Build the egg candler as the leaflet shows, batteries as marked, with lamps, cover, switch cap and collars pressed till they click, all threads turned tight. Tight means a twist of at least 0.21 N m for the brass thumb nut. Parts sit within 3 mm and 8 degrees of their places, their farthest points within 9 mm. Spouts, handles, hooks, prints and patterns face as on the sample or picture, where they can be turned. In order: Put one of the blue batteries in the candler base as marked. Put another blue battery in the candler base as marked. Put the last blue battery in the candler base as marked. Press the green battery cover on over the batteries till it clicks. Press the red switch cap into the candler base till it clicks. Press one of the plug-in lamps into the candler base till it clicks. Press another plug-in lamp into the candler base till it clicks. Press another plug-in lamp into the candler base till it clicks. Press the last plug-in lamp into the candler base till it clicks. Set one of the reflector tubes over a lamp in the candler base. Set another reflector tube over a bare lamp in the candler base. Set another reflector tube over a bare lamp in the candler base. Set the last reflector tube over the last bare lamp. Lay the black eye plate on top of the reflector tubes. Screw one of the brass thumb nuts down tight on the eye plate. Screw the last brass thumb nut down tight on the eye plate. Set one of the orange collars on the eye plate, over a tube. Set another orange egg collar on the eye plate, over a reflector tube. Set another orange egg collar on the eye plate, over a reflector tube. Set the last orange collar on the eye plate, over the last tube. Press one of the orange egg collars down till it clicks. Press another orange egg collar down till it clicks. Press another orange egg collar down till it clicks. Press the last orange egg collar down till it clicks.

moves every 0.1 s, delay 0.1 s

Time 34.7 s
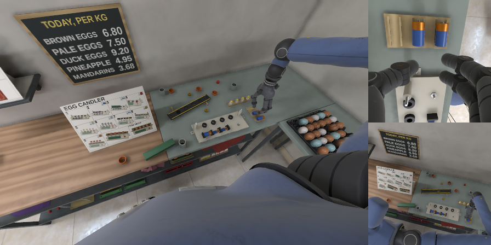C556 R619672395503599486531486406033t500471676i515527678m485527678e671544324 E486556

R511518509500500498500
R503511502
hold
hold
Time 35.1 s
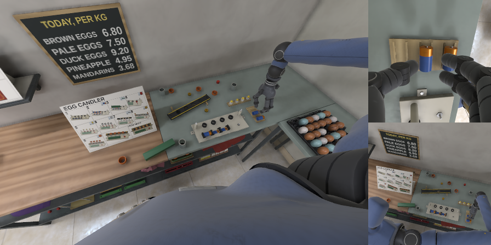C556 R625679400505599484531483407033t500471676i515527678m485527678e668545329 E486556

hold
hold
hold
R498499500
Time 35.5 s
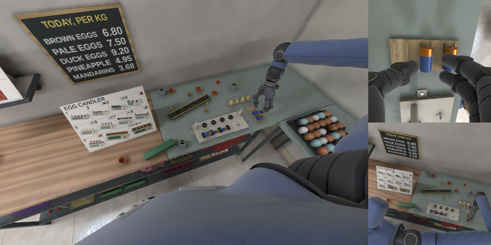C556 R625679401505599484531483406033t500471676i515527678m485527678e668545329 E486556

hold
hold
hold
R500506498500499500500
